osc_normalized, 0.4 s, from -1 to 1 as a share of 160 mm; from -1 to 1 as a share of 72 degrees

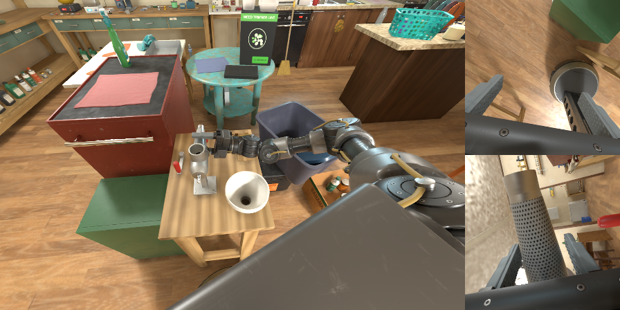R 567 -125 163, 39 90 18, 7 17 -98, 62. L 384 462 353, 0 0 -100, 0 -100 0, 110. Base. Head -28 50. Camera 118 -37 607, 57 -31 -76, -48 -88 0

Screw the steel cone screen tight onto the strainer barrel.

[0.000, 0.000, 0.000, 0.000, 0.000, 0.000, 0.34, 0.000, 0.000, 0.000, 0.000, 0.000, 0.000, -1.00, 0.000, 0.000, 0.000, 0.000, 0.000]
